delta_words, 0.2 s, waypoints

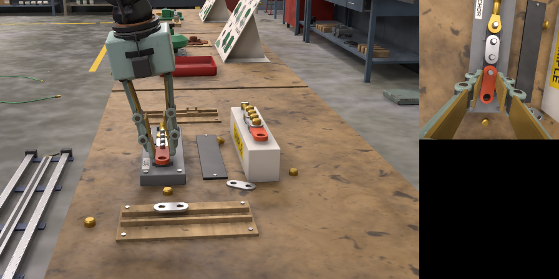R -102 385 1046, 14 98 12, 99 -15 5, 29. Camera 1303, 0 34 94, 100 0 0

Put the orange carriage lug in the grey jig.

R down 2 tipaway 0 close 12
